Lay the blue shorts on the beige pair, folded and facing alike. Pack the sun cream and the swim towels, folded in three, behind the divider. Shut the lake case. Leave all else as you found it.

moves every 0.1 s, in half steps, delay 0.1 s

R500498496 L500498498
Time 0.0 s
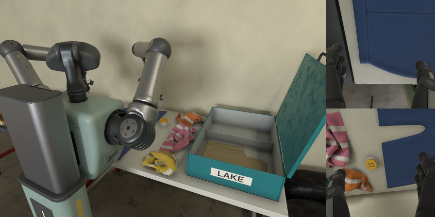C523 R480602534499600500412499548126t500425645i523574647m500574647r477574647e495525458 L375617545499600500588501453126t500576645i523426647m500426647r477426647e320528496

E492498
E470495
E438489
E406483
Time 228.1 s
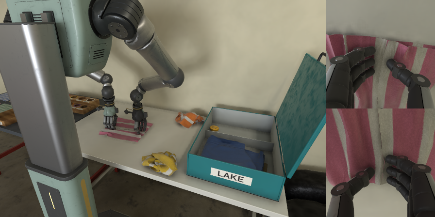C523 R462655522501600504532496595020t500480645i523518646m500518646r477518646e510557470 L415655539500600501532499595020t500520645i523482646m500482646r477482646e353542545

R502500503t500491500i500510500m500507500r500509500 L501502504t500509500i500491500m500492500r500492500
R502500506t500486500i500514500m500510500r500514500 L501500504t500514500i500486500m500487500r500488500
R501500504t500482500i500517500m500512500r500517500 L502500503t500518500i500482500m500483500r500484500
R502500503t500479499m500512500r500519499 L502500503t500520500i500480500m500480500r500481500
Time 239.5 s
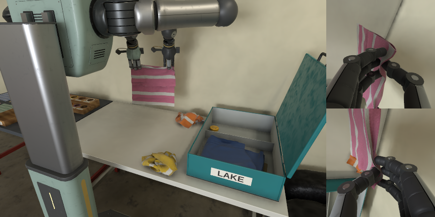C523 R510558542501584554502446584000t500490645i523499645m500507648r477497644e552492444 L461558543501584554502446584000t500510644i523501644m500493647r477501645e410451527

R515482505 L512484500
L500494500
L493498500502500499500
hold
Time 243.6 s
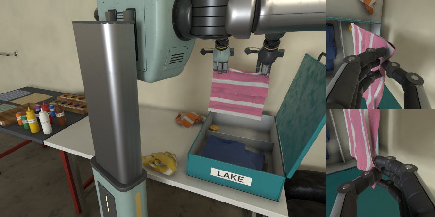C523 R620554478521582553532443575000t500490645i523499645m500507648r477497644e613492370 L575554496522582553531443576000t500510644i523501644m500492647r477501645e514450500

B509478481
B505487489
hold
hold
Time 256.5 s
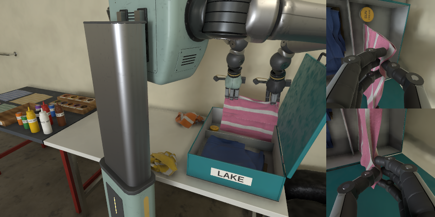C523 R634590476524590536535458584000t500490645i523499645m500507648r477497644e623504379 L589590496518591538538458582000t500510644i523501644m500492647r477501645e535479507

L496498502
hold
hold
R497498498
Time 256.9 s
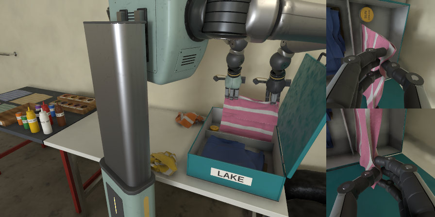C523 R634590476524590536535458584000t500490645i523499645m500507648r477497644e623504379 L589590496518591538538458582000t500510644i523501644m500492647r477501645e535479508

hold
hold
hold
hold
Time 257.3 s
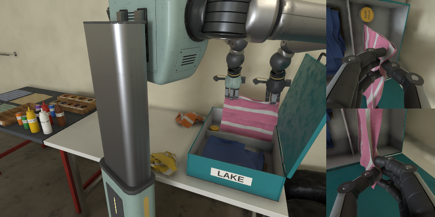C523 R633590476524590536535458584000t500490645i523499645m500507648r477497644e623504379 L589590496518591538538458582000t500510644i523501644m500492647r477501645e535479508

hold
hold
hold
hold
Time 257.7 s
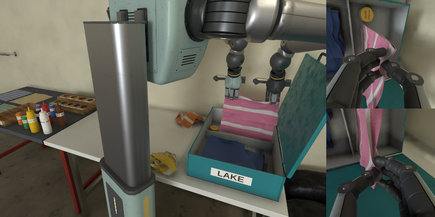C523 R633590476524590536535458584000t500490645i523499645m500507648r477497644e623504379 L589590496518591538538458582000t500510644i523501644m500492647r477501645e535479508

hold
hold
hold
hold
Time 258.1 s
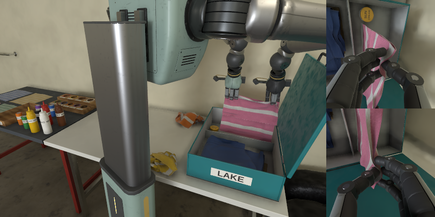C523 R633590476524590536535458584000t500490645i523499645m500507648r477497644e623504379 L589590496518591538538458582000t500510644i523501644m500492647r477501645e535479508

hold
hold
R500506507 L500506507
R504514516 L504514516e499526513
R507522523 L506520525e496538521
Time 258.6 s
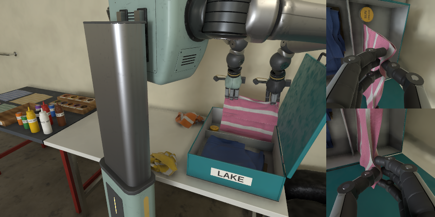C523 R634590476524590536535458584000t500490645i523499645m500507648r477497644e623504380 L590591497518591538538458582000t500510644i523501644m500492647r477501645e535479508

R510524530 L509526531e497536517
R510526530 L511528532
R510528530499500497500 L510528530
R510528530 L511528528e498538511
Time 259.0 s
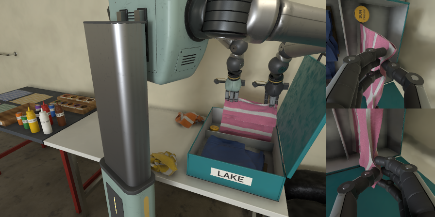C523 R636596482523591535535458584000t500490645i523499645m500507648r477497644e622507386 L592596503518591538538458582000t500510644i523501644m500492647r477501645e534486511

R510526530 L510526530e494546517
R510528530 L509528531
R509528531 L511528532
R510528530 L512528531
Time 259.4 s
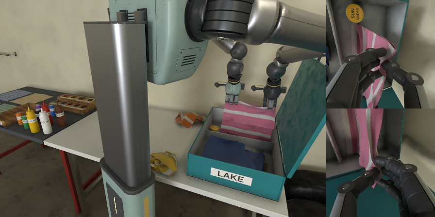C523 R639603489524590535535458584000t500490645i523499645m500507648r477497644e621511394 L595603509518591538538458582000t500510644i523501644m500492647r477501645e533494514

R509530527 L511530528e495534504
R509530527499502497500 L509528527e494540506
R510528530 L508530529e497540501
R507532527 L510530530e500538496
